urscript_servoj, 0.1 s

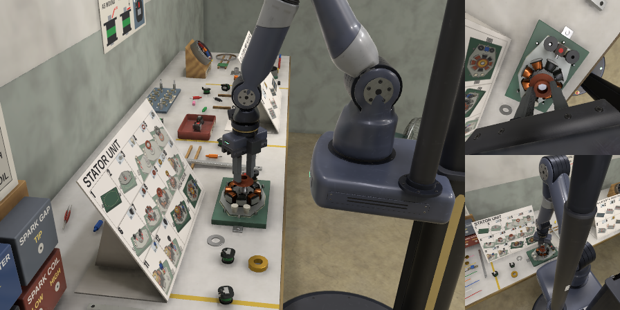R joints -12 40 121 0 19 -130, 345 60 890, 0 0 -100, -62 -79 0, 31. Torso joints 587. Base. Camera 148 1086 1483, 19 -87 -46, -97 -22 2
servoj([-0.2042, 0.6933, 2.1185, 0.0007, 0.3281, -2.2749])
rq_move(183)
set_torso([0.587])
set_base([0.000, 0.000, 0.0000])

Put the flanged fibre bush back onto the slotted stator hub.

servoj([-0.2047, 0.7120, 2.1186, 0.0013, 0.3082, -2.2741])
rq_move(189)
